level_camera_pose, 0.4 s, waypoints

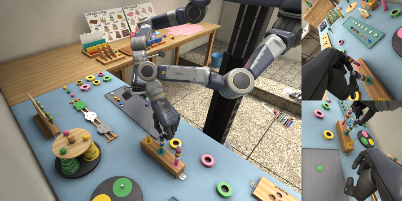R -28 501 677, 0 100 -3, 6 -3 -100, 11, tips 17 28 106, 18 65 108, 7 43 74, -10 40 66, -21 39 60. L 47 499 429, 1 100 -2, -59 3 81, 3, tips 18 -32 107, 19 -58 108, 7 -43 74, -10 -40 66, -22 -40 59. Base. Camera 1444, 0 62 79, 100 0 0
R493625419500600497506497400011t500500500i500500500m500500500r500500500l500500500 L512625357501600498441503581003t500500500i500500500m500500500r500500500l500500500 B500500500

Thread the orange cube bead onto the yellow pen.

L512625357500600497486503599000t501495498i501505498m500500495r500500495l501500497
